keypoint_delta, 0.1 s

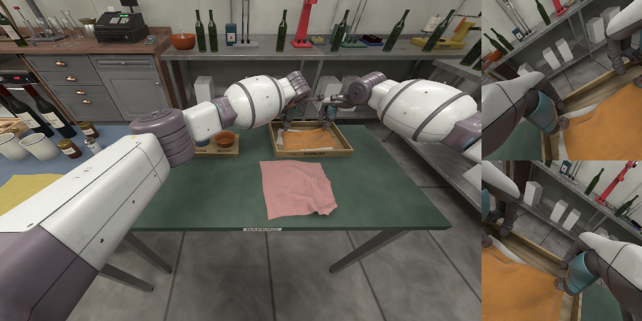R 392 467 694, -4 100 0, -3 0 100, 11, tips 21 36 153, 23 80 155, 9 54 93. L 211 469 693, 4 100 0, 2 0 -100, 11, tips 21 -36 153, 23 -80 155, 9 -54 93. Base. Head 0 46. Camera 1334, 0 72 70, 100 0 0

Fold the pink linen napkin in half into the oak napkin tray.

R500495500500500496500500505t500498500i500501499m500500500 L500495500500500495500500504t500502500i499499500m500500500 B500500500
